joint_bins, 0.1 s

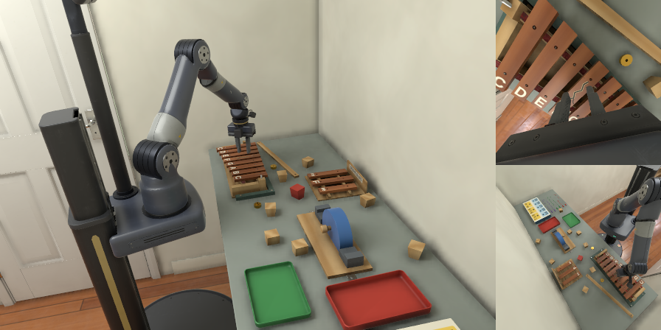R joints -37 48 81 -1 51 -9, 455 299 91, 1 -1 -100, 73 -69 1, 33. Torso joints 525. Base. Camera -17 -1040 737, 30 84 -45, 92 -38 -9

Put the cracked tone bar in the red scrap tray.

127 127 131 127 125 153 76 128 128 128 128
